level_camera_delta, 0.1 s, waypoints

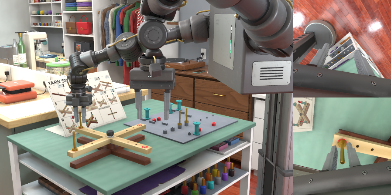R -315 490 1565, 0 100 0, 98 -1 -21, 23. L 13 265 885, 0 100 0, -99 0 16, 60. Base. Camera 600, 0 24 97, 100 1 0

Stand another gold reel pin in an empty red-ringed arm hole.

R502455501501500501500 L500500500500500499500 B500500500
